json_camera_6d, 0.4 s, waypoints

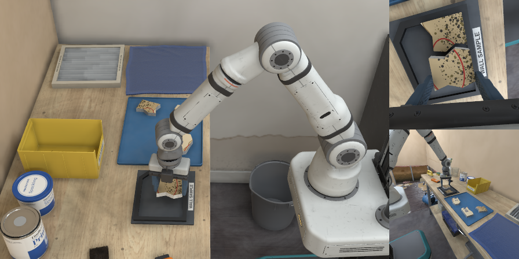R -72 176 1528, -1 73 69, 99 13 -11, 74. Base. Camera 1237, 1 -73 -68
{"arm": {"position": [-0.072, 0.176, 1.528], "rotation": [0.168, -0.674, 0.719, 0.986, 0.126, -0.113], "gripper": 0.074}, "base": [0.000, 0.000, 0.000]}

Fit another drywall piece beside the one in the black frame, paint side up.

{"arm": {"position": [-0.073, 0.184, 1.536], "rotation": [0.176, -0.667, 0.724, 0.984, 0.129, -0.121], "gripper": 0.064}, "base": [0.000, 0.000, 0.000]}
